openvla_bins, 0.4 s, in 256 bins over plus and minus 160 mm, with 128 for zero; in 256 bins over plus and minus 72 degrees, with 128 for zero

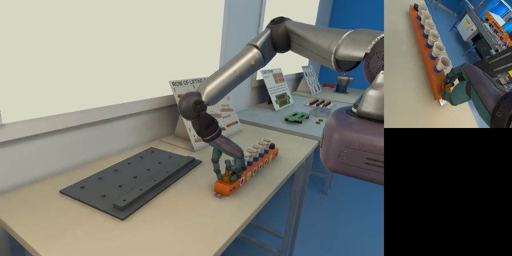R 99 138 814, -6 95 29, 99 2 14, 23, tips 15 29 124, 24 68 126, 6 67 126, -10 40 66, -21 39 59. Base. Camera 418, 6 -95 -29

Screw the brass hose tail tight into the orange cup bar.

129 128 129 124 205 152 8 130 148 120 127 116 125 127 116 123 128 128 126 128 128 126 128 128 128
